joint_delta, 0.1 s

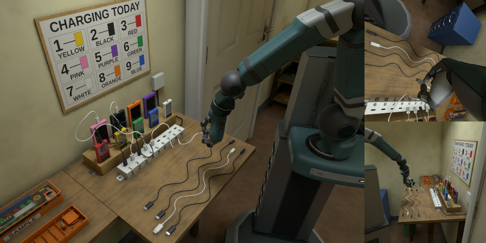R joints 78 3 129 28 -117, 109 -420 164, -42 -62 -66, 67 28 -69, 1, tips 17 34 107, 18 56 108, 7 44 66. Torso joints 594. Base. Camera 836 -325 749, -79 -18 -59, -22 97 0

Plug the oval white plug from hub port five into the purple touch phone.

R503499501500497499t500503499i500497498m500500500 B488500500
